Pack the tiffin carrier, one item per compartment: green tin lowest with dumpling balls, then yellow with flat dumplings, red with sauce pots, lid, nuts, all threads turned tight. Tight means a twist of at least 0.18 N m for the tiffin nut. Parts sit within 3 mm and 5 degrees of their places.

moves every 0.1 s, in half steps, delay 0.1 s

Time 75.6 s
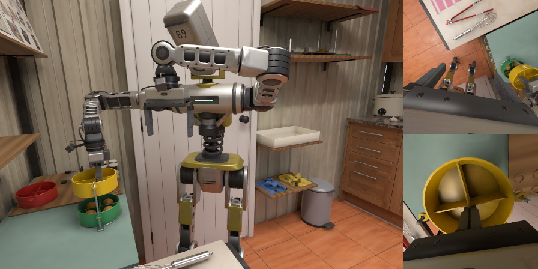C514 R405592443500600500461500592002e380521509 L479538404500600500403500524110e551493405

hold
R500520500
R502540501
R502552501
R500552500
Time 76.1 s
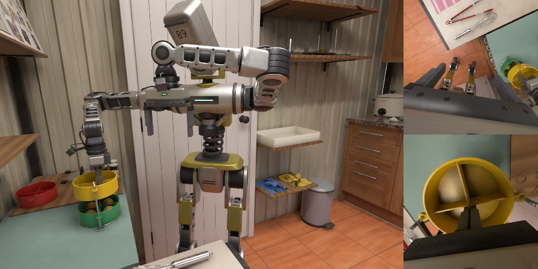C514 R405596443500600500461500592002e380522508 L479538404500600500403500524110e551493405

R500542500
R500528500
R500518500
R500512500500498500500
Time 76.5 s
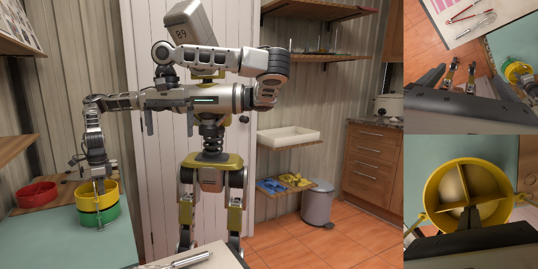C514 R405605443500600500461500592002e380524506 L479538404500600500403500524110e551493405

R500506500
R500502500500500500518
hold
hold
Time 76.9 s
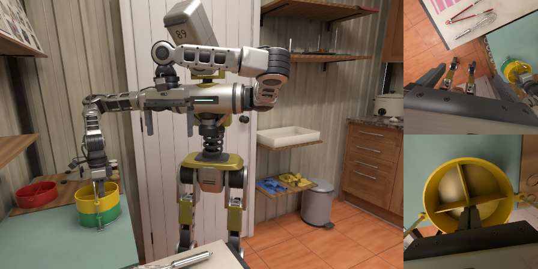C514 R405607443500600500461500592014e380524505 L479538404500600500403500524110e551493405

hold
hold
hold
R500476500
R500450500
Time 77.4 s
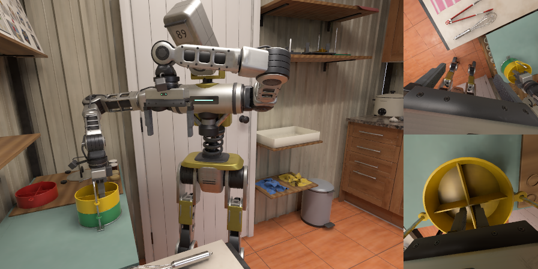C514 R405607443500600500461500592020e380524505 L479538404500600500403500524110e551493405

R501432503
R502430514500498500539
R505448547500488500500
R508474582500476500500e519488588 Le500500500
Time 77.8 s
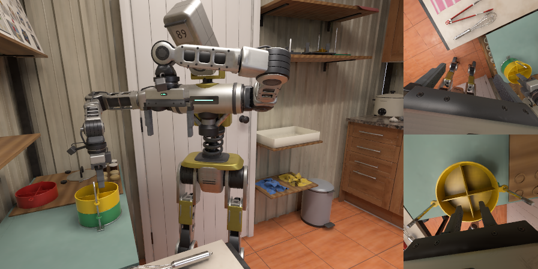C514 R406592448499600499457500590059e381520514 L479538403500600500403500524110e551493405

R501502601500472500500
R489522604501474498500
R472532602503472499500
R458532598502468501500
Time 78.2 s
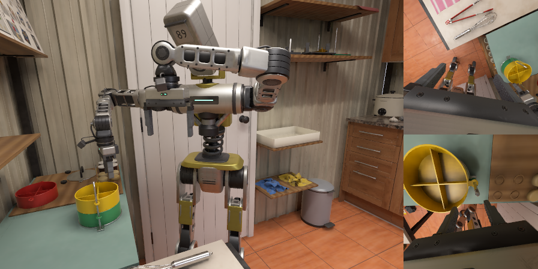C514 R404594467500600499442500581059e387518532 L479538404500600500403500524110e551493405

R449530593502466501500e557478579
R442530590500468500500
R440530589500470500500
R438530588502470501500
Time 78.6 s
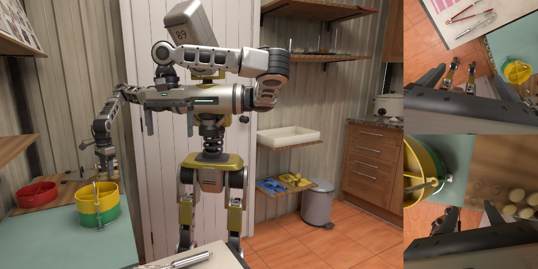C514 R391601489500600499422500563059e401512552 L479538404500600500403500524110e551493405

R438530585502470501500e530484526
R436532584500470500500e525498521
R440538580500470500500
R447542572500472500500
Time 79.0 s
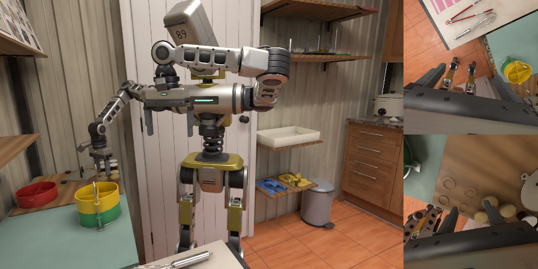C514 R378608505500600500412500547059e406510556 L479538404500600500403500524110e551493405

R463542551502482501500
R479538528502492501500
R490524511
hold
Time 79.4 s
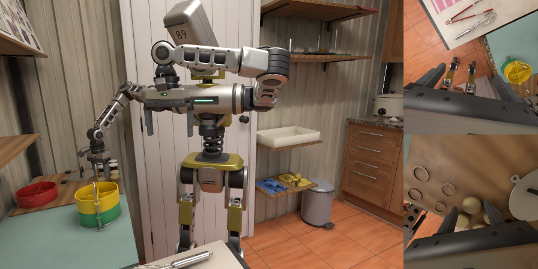C514 R371616515500600500407500537059e405511556 L479538404500600500403500524110e551493405

hold
hold
hold
R502512501
R502522501
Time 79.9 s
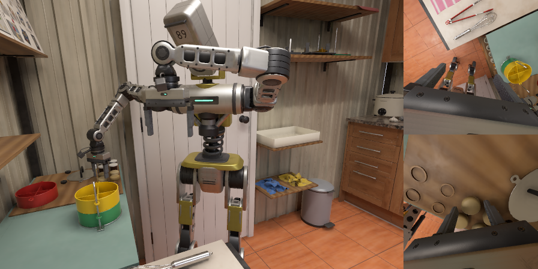C514 R371617515500600500407500537059e404512555 L479538404500600500403500524110e551493405

R501526498e495516497
R501522498e495512497
R500512500
hold
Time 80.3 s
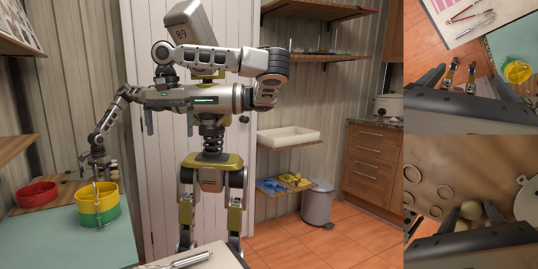C514 R372622515500600500407500537059e403515554 L479538404500600500403500524110e551493405

hold
R500500500500500500483
hold
hold
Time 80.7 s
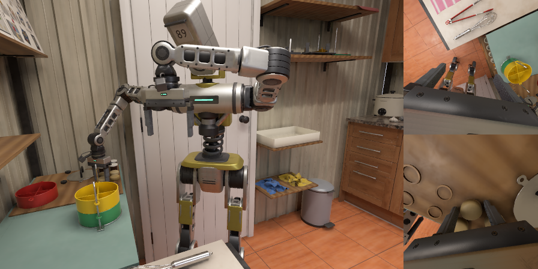C514 R371622515500600500407500537046e402515554 L479538404500600500403500524110e551493405

hold
hold
hold
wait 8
R501474494
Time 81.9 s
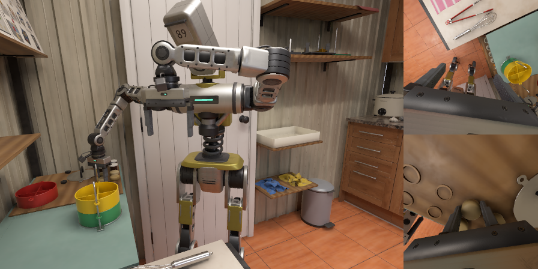C514 R371622515500600500407500537043e402515554 L479538404500600500403500524110e551493405

R500450482
R501438458
R500438428e493496492
R499448408
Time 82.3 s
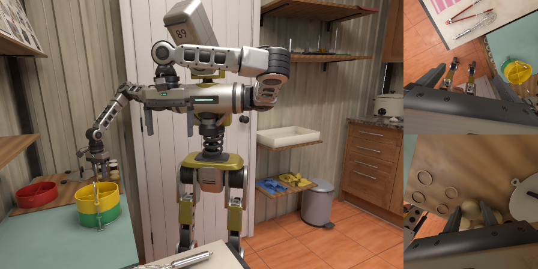C514 R372611508500600500407500537043e403511554 L479538404500600500403500524110e551493405

R500464420
R501484458
hold
hold
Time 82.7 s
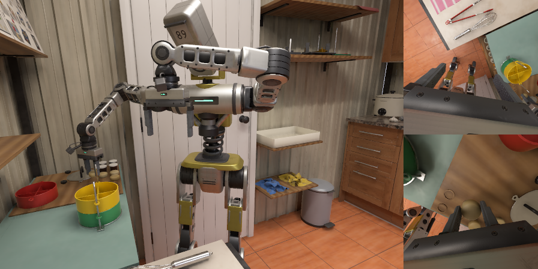C514 R372605495500600501407500537043e399512550 L479538403500600500403500524110e551493405

R500480487
R500462469
R501460440
R502468416
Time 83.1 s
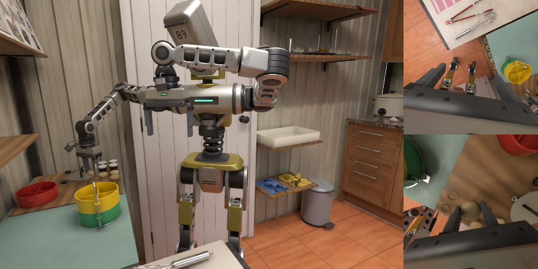C514 R372600491500600500407500537043e397512548 L479538404500600500403500524110e551493405

R504478402
R507484396
R515484398
R525484401
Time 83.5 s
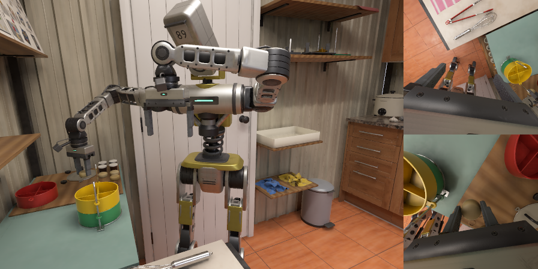C514 R373596472500600501407500537043e390515537 L479538404500600500403500524110e551493405

R535484403
R544484406
R553486410
R560488416
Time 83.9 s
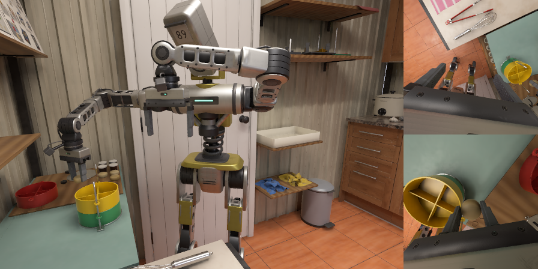C514 R381592451500600501407500537043e383519521 L479538404500600500403500524110e551493405

R562494424
R559504431
R542518452e495506442
R524526474e499502466
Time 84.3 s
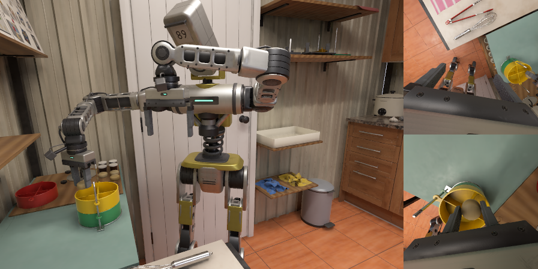C514 R394591434500600500407500537043e380523504 L479538404500600500403500524110e551493405

R510518489
hold
hold
hold
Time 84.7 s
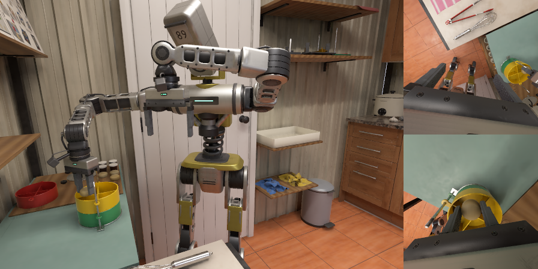C514 R397595431500600500407500537043e380524499 L479538404500600500403500524110e551493405

hold
R498516499
R498532499
R500540500
R501540498
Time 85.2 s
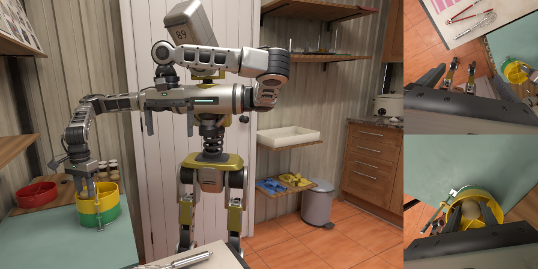C514 R397598431500600501407500537043e380524498 L479538404500600500403500524110e551493405

R500538500
R500534500
R500526500
R500516500
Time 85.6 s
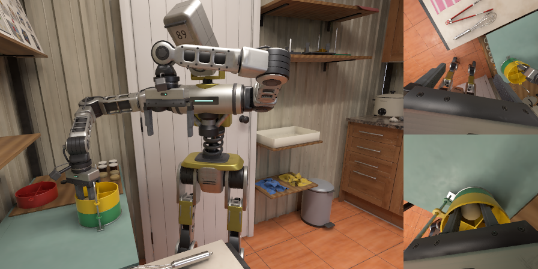C514 R397606431500600500407500537043e380527496 L479538404500600500403500524110e551493405

R500508500
R500502500498500499506
hold
hold
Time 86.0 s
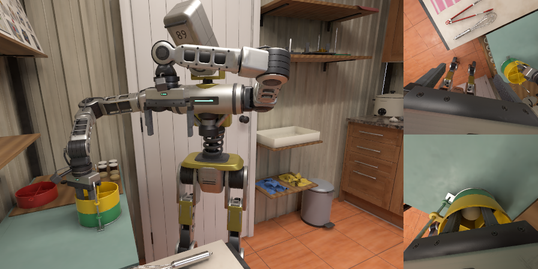C514 R397609431500600500407501537049e380527496 L479538404500600500403500524110e551493405

hold
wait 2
R500474500
R500448500
R499432502
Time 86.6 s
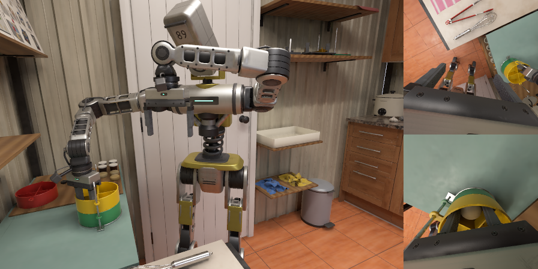C514 R397607431501600500407501537049e380527496 L479538403500600500403500524110e551493405

R499428511500500500510
R496432540
R491442572
R490468596
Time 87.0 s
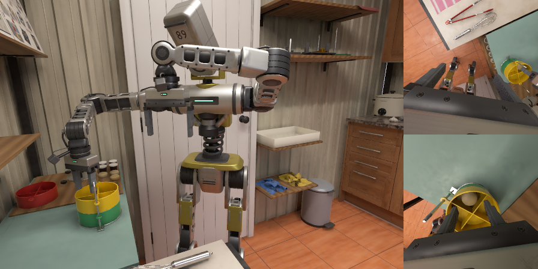C514 R396592434500600499407501537059e380523504 L479538403500600500403500524110e551493405

R490496606
R488516610
R489526608e540482600
R490534606
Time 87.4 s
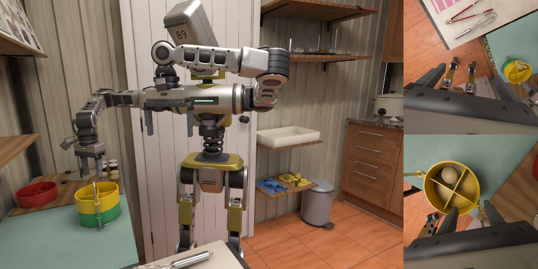C514 R394589456500600499407501537059e385518527 L479538404500600500403500524110e551493405

R490540602
R489544604
R488544601502500501500e551476563
R490544602e551480554
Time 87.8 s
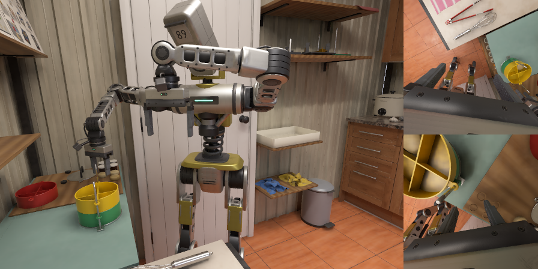C514 R391597479501600499407501537059e395512545 L479538404500600500403500524110e551493405

R490544602e550480547
R490544602e546478538
R488544601e540482531
R488542597e536490527
